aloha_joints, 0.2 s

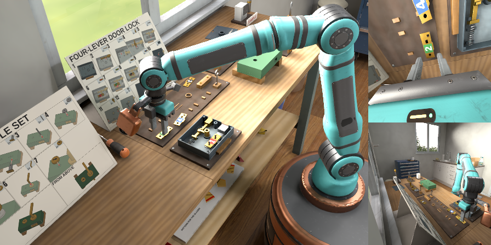R joints -54 11 93 0 76 -47, 482 567 906, 1 1 -100, -98 -18 -1, 38. Camera -285 1117 1737, 57 -50 -65, -69 -72 -5
[-0.934, 0.188, 1.616, -0.006, 1.320, -0.819, 0.34]

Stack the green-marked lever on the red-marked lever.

[-0.935, 0.196, 1.628, -0.006, 1.311, -0.818, 0.34]
